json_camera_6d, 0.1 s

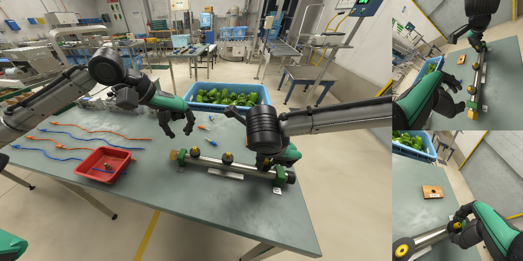R 208 98 392, 7 75 66, 88 -35 31, 29, tips 15 24 124, 24 69 125, 7 67 125, -10 43 56, -22 42 51. L -49 5 387, 5 75 66, -91 31 -28, 28, tips 15 -25 124, 24 -68 125, 6 -68 125, -10 -40 66, -21 -39 60. Base. Head 15 29. Camera 425, -5 -76 -65
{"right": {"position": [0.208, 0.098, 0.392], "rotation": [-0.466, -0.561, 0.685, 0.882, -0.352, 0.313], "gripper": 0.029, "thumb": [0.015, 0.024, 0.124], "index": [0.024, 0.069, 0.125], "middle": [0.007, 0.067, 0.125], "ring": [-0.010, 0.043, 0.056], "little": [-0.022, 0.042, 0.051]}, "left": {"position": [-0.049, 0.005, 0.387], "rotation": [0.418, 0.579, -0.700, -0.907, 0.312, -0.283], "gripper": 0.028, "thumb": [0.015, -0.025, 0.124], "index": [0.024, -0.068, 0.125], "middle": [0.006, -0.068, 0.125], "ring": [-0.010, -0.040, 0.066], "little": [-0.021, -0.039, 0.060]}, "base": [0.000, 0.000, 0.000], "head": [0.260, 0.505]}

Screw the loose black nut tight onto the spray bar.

{"right": {"position": [0.207, 0.097, 0.393], "rotation": [-0.037, -0.659, 0.751, 0.996, -0.084, -0.024], "gripper": 0.015, "thumb": [0.016, 0.029, 0.123], "index": [0.024, 0.067, 0.125], "middle": [0.007, 0.066, 0.124], "ring": [-0.010, 0.043, 0.056], "little": [-0.021, 0.041, 0.051]}, "left": {"position": [-0.049, 0.005, 0.387], "rotation": [0.418, 0.578, -0.701, -0.907, 0.312, -0.283], "gripper": 0.028, "thumb": [0.015, -0.025, 0.124], "index": [0.024, -0.068, 0.125], "middle": [0.006, -0.068, 0.125], "ring": [-0.010, -0.040, 0.066], "little": [-0.021, -0.039, 0.060]}, "base": [0.000, 0.000, 0.000], "head": [0.260, 0.503]}
